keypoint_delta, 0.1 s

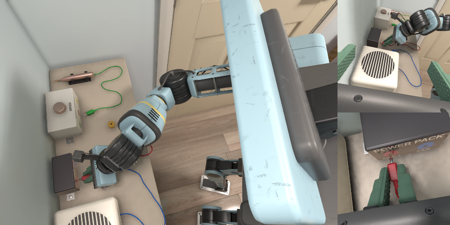R -193 749 137, -58 80 -16, -27 0 96, 13. L -91 478 -174, -24 38 89, 97 0 26, 110. Base. Camera 784, 7 90 44, 100 -8 0

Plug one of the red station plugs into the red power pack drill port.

R495500499496500513503500489 L500500500 B500500500
